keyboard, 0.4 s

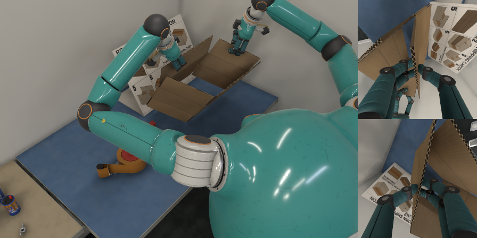R 203 659 1078, -26 92 28, 1 29 -96, 0, tips 0 -6 142, 12 12 145, -12 6 145. L -10 640 957, 22 83 51, -62 -28 73, 0, tips 0 7 145, 12 -8 147, -12 -6 145. Base. Camera 1786, 0 69 73, 100 0 0

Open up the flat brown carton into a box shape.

R> d4 r2 s28 k4 e16 L> a3 w19 k2 e9 l2
